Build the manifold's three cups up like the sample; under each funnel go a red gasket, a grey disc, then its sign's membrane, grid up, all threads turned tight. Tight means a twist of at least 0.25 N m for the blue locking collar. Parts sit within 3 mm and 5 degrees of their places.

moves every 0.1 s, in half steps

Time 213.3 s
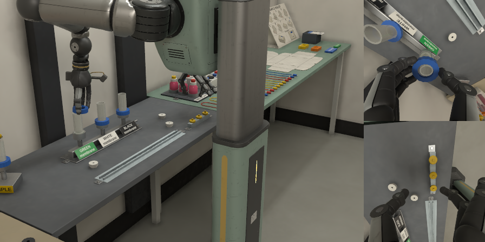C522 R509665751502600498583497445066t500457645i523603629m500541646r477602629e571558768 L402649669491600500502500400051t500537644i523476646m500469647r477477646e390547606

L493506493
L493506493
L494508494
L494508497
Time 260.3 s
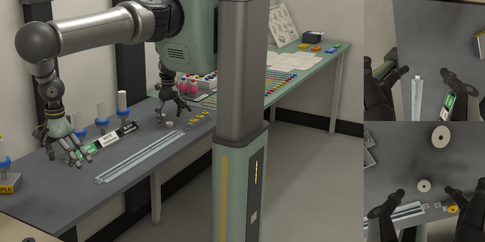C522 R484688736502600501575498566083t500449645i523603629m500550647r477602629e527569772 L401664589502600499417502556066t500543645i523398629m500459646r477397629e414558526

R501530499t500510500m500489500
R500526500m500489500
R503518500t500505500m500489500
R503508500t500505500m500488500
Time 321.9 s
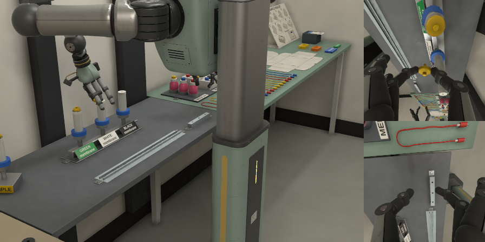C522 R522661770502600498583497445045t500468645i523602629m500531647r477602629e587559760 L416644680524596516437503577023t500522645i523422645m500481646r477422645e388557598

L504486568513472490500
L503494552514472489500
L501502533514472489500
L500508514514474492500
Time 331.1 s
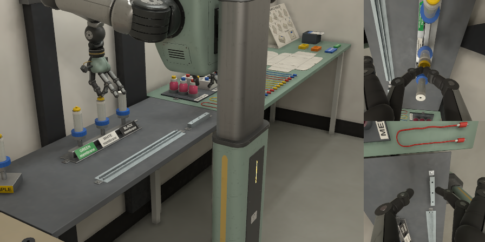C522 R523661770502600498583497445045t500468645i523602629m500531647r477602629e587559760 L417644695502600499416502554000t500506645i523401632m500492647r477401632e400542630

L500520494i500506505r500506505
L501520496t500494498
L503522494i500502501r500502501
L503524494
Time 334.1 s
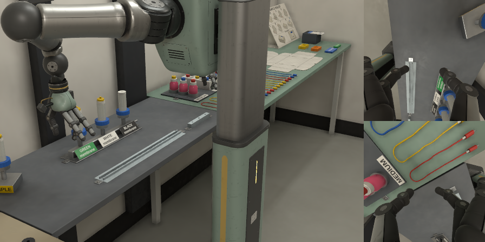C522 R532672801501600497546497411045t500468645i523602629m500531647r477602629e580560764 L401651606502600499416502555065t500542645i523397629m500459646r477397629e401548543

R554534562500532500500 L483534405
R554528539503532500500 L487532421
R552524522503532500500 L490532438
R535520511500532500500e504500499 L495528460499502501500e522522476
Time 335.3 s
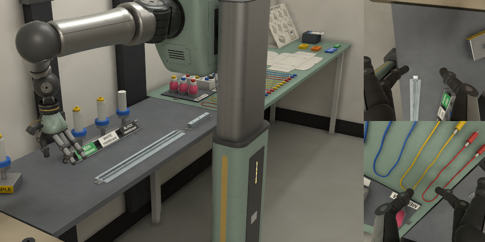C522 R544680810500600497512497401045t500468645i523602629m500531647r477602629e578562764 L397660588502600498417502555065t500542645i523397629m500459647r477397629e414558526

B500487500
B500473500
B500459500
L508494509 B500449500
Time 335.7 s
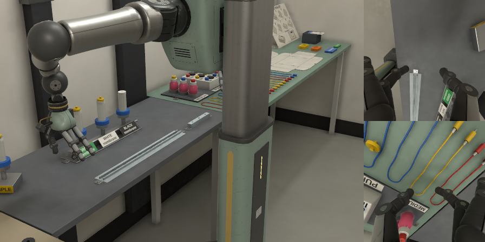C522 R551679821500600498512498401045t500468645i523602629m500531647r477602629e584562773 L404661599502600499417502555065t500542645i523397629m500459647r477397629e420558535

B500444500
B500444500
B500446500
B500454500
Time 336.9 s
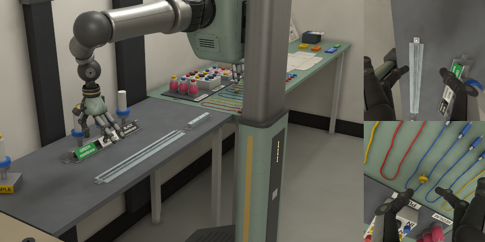C522 R569680849500600497512497401045t500468645i523602629m500531647r477602629e603562803 L423661627502600498417502555065t500542645i523397629m500459647r477397629e439558565

hold
hold
hold
hold
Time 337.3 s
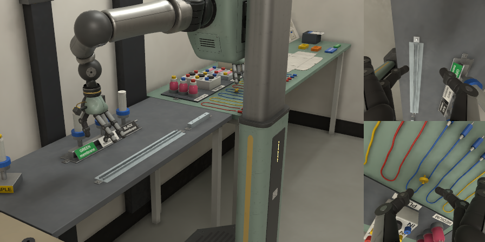C522 R570680849500600497512497401045t500468645i523602629m500531647r477602629e604562804 L423660627502600498417502555065t500542645i523397629m500459647r477397629e439558565

R500500497500502497500t500501500m500499500
R501504499500504494500
R500508500502508490500t500506499i500498502m500491498r500498502
R499512499502512487500t500501500i500501500m500499500r500501500
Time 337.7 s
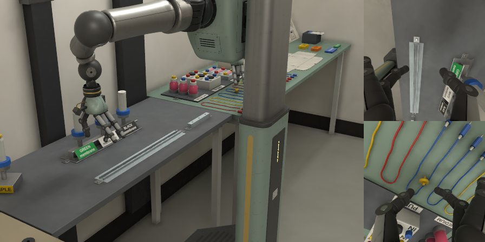C522 R570681849504600497508497400042t500469645i523602629m500529646r477602629e601562805 L423660627502600498417502555065t500542645i523397629m500459647r477397629e439558565

R497516497500516483500t500503500m500496500r500500501
R499520496500518477500t500510498i500497503m500487497r500496503
R499522499499520476500t500503500i500499500m500496500r500499500
R499522499498520477500t500499501i500501499m500503501r500501499
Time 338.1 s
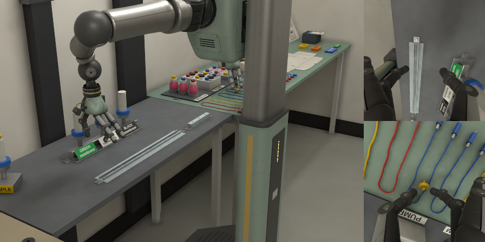C522 R570686849521598495492497400027t500475644i523600632m500520645r477600631e590565809 L423660627502600498417502555065t500542645i523397629m500459647r477397629e439558565

R499520499499520479500t500496501i500503497
R500518497498518480500
R500514497496514484500
R499510499497510489500
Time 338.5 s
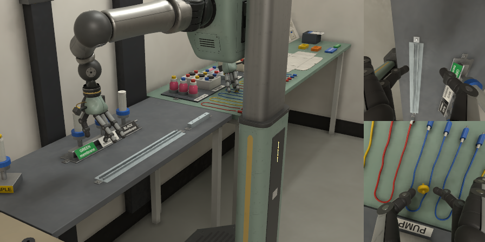C522 R570690849533594490480496402037t500472645i523600632m500526647r477602629e576571811 L423660627502600498417502555065t500542645i523397629m500459647r477397629e440558565

R501506499500506492500
R501502499499504496500
hold
hold
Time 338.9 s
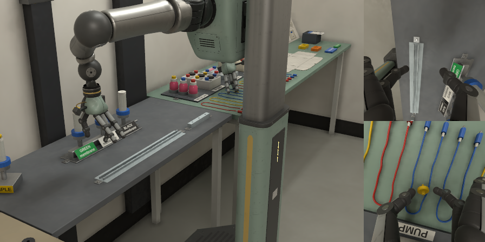C522 R570691849535593488477496403037t500472645i523600632m500527647r477602629e571573811 L423660627502600498417502555065t500542645i523397629m500459647r477397629e440558565

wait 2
R501502499
R501506499
R500510500
R500510500
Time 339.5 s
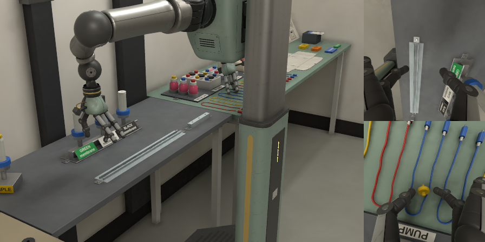C522 R570692849536593488477496403037t500472645i523600632m500527647r477602629e570575811 L423660627502600498417502555065t500542645i523397629m500459647r477397629e440558565

R501508499
R501506499
hold
hold
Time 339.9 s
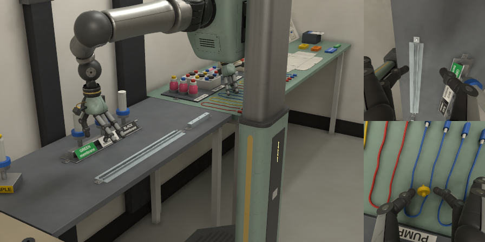C522 R570694849535593488477496403037t500472645i523600632m500527647r477602629e569576811 L423660627502600498417502555065t500542645i523397629m500459647r477397629e440558565

R501498499
Rt500499500
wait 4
Rt500503500m500496500
R501498501501500499500t500507500m500495500
Rt500510500m500495500
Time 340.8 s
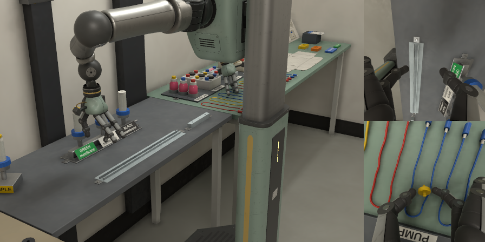C522 R570694850536593489477497403031t500475645i523600632m500523647r477602629e569576811 L423660627502600498417502555065t500542645i523397629m500459647r477397629e440558565

Rt500505500m500495500
Rt500505500m500495500
Rt500501500i500503498m500497499
Rt500504499i500501499m500493498r500498502
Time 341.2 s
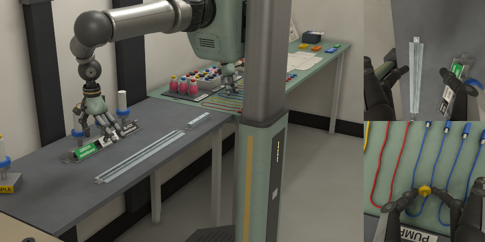C522 R570694850536593489477497403025t500478645i523601631m500521647r477602629e569576811 L423660627502600498417502555065t500542645i523397629m500459647r477397629e440558565

Rt500507497i500498502m500488495r500494505
Rt500509497i500494505m500487495
Rt500510497i500494505m500487496r500494505
Rt500509497i500494505r500494505
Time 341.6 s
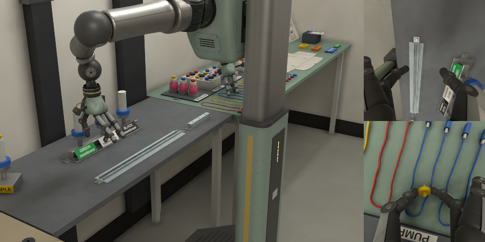C522 R570694850536593489477497403023t500479645i523596635m500520646r477596634e569576811 L423660627502600498417502555065t500542645i523397629m500459647r477397629e440558565

Ri500494505r500493505
R501494499i500493505r500493505
R501486499
R500478497r500495503
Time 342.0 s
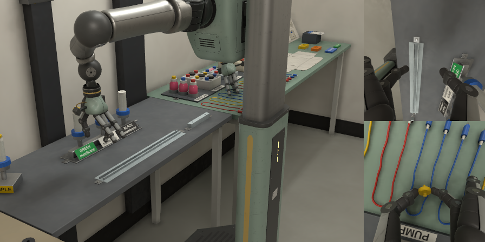C522 R570692850536593489477497403023t500480645i523589640m500520647r477589640e569575811 L423660627502600498417502555065t500542645i523397629m500459646r477397629e440558565

R503472497
R503468497
R500470500i500498501r500496502
R500480500
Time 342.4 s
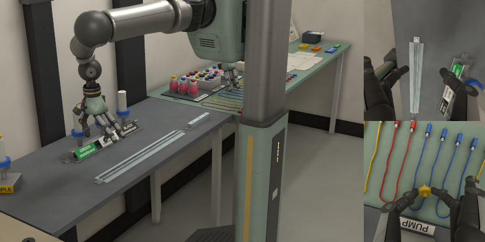C522 R570686850536593489477497403023t500480645i523587641m500520647r477585642e573571811 L423660627502600498417502555065t500542645i523397629m500459647r477397629e440558565

hold
Ri500497501r500496502
hold
R501498496500498500500i500496502
R493494490501492504500i500495502r500498501
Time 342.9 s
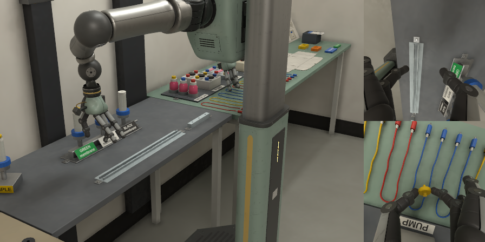C522 R570686850536593489478497403023t500480645i523584642m500520647r477581644e573570811 L423660627502600498417502555065t500542645i523397629m500459647r477397629e440558565

R483490483501488510500
R472486471503484511500i500496502r500498500
R461484460503484511500
R447478445501484513500
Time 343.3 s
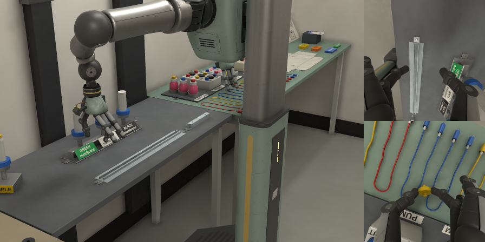C522 R565684845531595493487497401023t500480645i523579644m500520647r477579645e582566811 L423660627502600498417502555065t500542645i523397629m500459647r477397629e440558565

R435474435500484511500
R431472431500484511500
R429474429500484511500
R429474429498484513500
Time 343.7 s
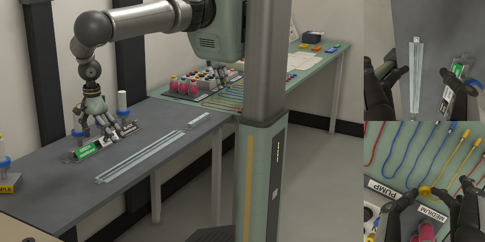C522 R548679829522598497502497400023t500480645i523579645m500520647r477578644e586564810 L423660627502600498417502555065t500542645i523397629m500459647r477397629e439558565

R429472429498484513500e486486505
R429474429497484511500e480488505
R429474429497484511500
R432474429497484511500
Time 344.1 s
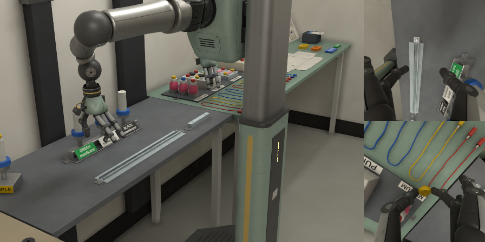C522 R532673814513599498514496401023t500480645i523579645m500520647r477578644e583562811 L423660627502600498417502555065t500542645i523397629m500459647r477397629e439558565

R429474429497484511500
R429474429497484511500
R429476429497484511500
R426474429496484513500e445492506
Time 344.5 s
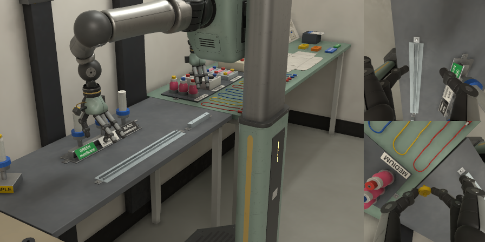C522 R517668800506600498526496403023t500480645i523579645m500520647r477578644e575562812 L423660627502600498417502555065t500542645i523397629m500459647r477397629e439558565

R431474431496484513500
R431474431496482510500
R431476431496484510500
R431476431494484511500
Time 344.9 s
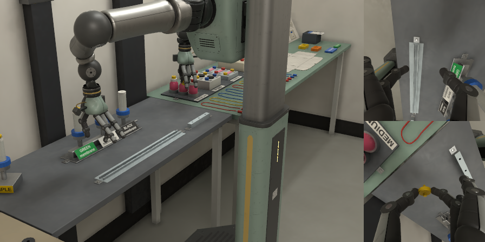C522 R499662783498600495539496408023t500480645i523579645m500520647r477578644e562561813 L423660627502600498417502555065t500542645i523397629m500459647r477397629e440558565

R431476431494484511500
R429474429494484511500e431496492
R429474429494484511500e428490489
R428474431494484511500
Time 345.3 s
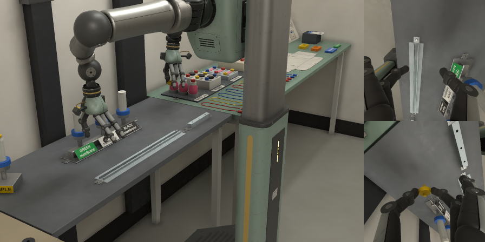C522 R483657767491599490551496414023t500480645i523579645m500520647r477578644e547559811 L423661627502600498417502555065t500542645i523397629m500459647r477397629e440558565

R429476432493484510500
R430476434493484510500
R429476432493484510500
R431478431493484510500
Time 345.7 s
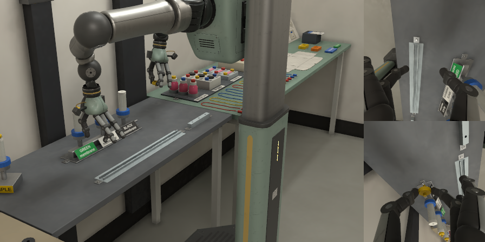C522 R466652752485598484561496421023t500480645i523579645m500520647r477578644e532560806 L423661627502600498417502555065t500542645i523397629m500459647r477397629e440558565

R431478431493484510500
R429478432491484508500e434496466
R430478434491484508500e437494464
R432478435490484510500e440498464
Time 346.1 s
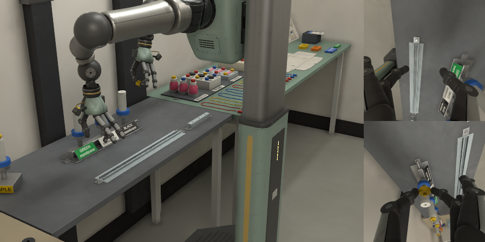C522 R450647736482595476571495430023t500480645i523579645m500520647r477578644e518559799 L423661627502600498417502555065t500542645i523397629m500459647r477397629e440558565

R439482439490484510500
R449488450491484508500
R460490461491484508500
R472496474490484510500
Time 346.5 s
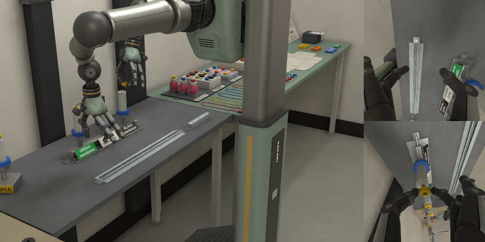C522 R438645726480593468578495438023t500480645i523579645m500520647r477578644e509560792 L423661627502600498417502555065t500542645i523397629m500459647r477397629e440558565

R488502487491484508500
R499502496
R500498500497498503500
R501498499499500501500
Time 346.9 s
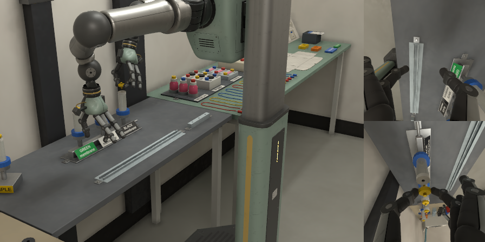C522 R435645723479590461584496445023t500480645i523579645m500520647r477578644e509561792 L423661627502600498417502555065t500542645i523397629m500459647r477397629e440558565

R503498500
hold
hold
R506498503
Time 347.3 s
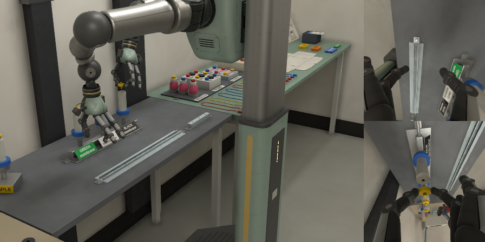C522 R435645723479590461584496445023t500480645i523579645m500520647r477578644e509561792 L423661627502600498417502555065t500542645i523397629m500459647r477397629e440558565

hold
hold
R504498501
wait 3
R503502503
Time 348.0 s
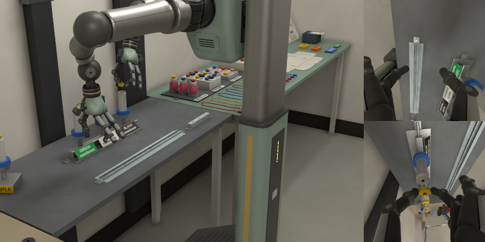C522 R435645723479590461584496445023t500480645i523579645m500520647r477578644e509561792 L423661627502600498417502555065t500542645i523397629m500459647r477397629e440558565

R501506504
R503508503
R503508500
R503506500
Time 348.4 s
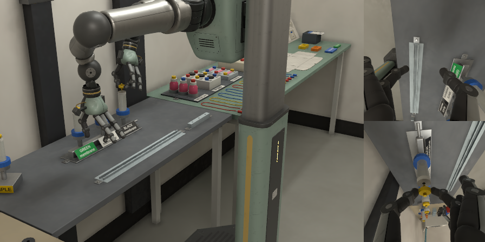C522 R435647723479590461584496446023t500480645i523579645m500520647r477578644e509562792 L423661627502600498417502555065t500542645i523397629m500459647r477397629e440558565

R503504500
R503504500
R503504500
R503504500499500501500
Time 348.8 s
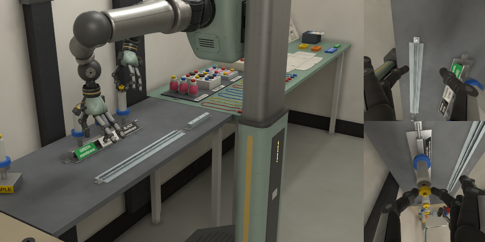C522 R435648723479590461584496446023t500480645i523579645m500520647r477578644e509563792 L423661627502600498417502555065t500542645i523397629m500459647r477397629e440558565

R503504500
R504504501
R503502503
R503504500
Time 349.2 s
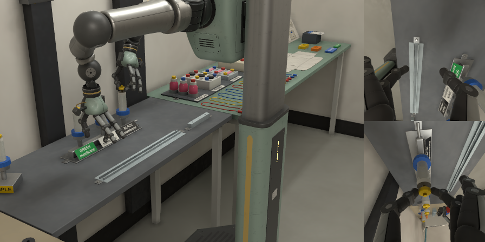C522 R435649723479590461584496446023t500480644i523579645m500520647r477578644e510564793 L423661627502600498417502555065t500542645i523397629m500459647r477397629e440558565

R503506500
R504508501
hold
hold
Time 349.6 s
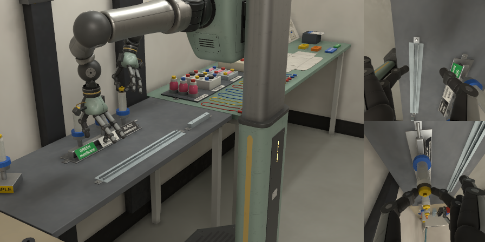C522 R435650723479589461584496446023t500480644i523579645m500520647r477578644e510564792 L423661627502600498417502555065t500542645i523397629m500459647r477397629e440558565

hold
R503500500t500504499m500493498
Rt500501500m500499500
Rt500499500m500501500
hold
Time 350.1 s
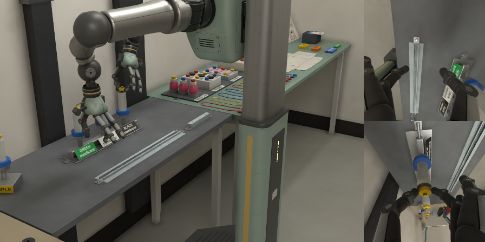C522 R435650723479590461584496445025t500479645i523579645m500522647r477578644e510564792 L423661627502600498417502555065t500542645i523397629m500459647r477397629e440558565

Rt500499500m500501500
R503496500t500498500i500502499r500502499
R503486500t500494500i500503499m500505500r500503499
R503474500t500489500i500513493m500508500r500513493
